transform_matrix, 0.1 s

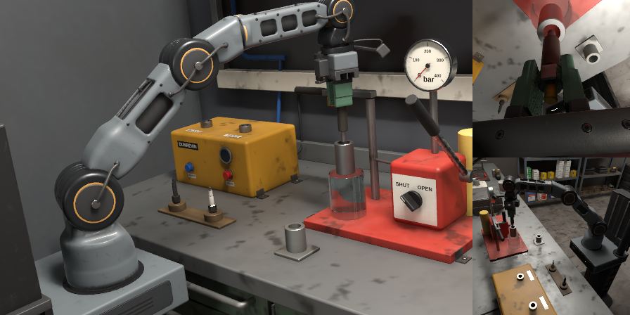R 590 -199 286, 0 -1 -100, -50 -87 1, 22. Camera -505 -1030 561, 65 71 -27, 71 -70 -11
matrix: 0.867 -0.498 -0.003 0.590 -0.498 -0.867 -0.006 -0.199 0.000 0.007 -1.000 0.286; gripper: 0.022

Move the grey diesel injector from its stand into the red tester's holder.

matrix: 0.868 -0.497 -0.002 0.589 -0.497 -0.868 -0.007 -0.198 0.002 0.007 -1.000 0.265; gripper: 0.000
